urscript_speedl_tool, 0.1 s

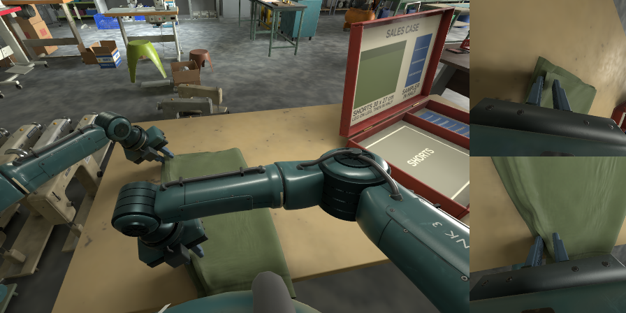R -90 460 198, 22 97 10, 90 -24 37, 20. L -222 461 510, 32 85 42, 82 -47 32, 20. Base. Head 8 42. Camera 499, 0 67 74, 100 0 0

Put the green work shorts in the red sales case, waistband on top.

speedl(in_tool([0.004, -0.051, -0.031, 0.02, -0.03, -0.06]), a=5) # right
rq_move(201) # right
speedl(in_tool([0.021, -0.047, -0.048, 0.01, 0.01, -0.02]), a=5) # left
rq_move(203) # left
set_base([0.000, 0.000, 0.00])
set_head([0.00, 0.00])
